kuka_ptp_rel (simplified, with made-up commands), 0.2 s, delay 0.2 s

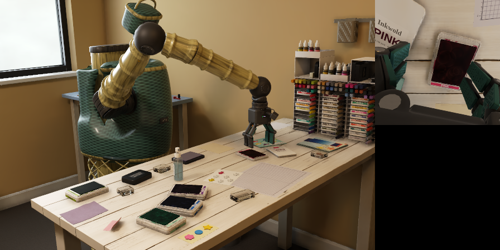R joints 129 19 48 101 -54 -62 83, 728 -11 53, -1 1 -100, -42 -91 0, 93. Torso joints 412. Base. Camera 1505 -1471 542, -60 76 -24, 79 61 -3

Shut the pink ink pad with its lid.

PTP_REL {A1 -1.46, A2 -3.32, A3 0.37, A4 -4.94, A5 1.29, A6 -1.01, A7 3.20}
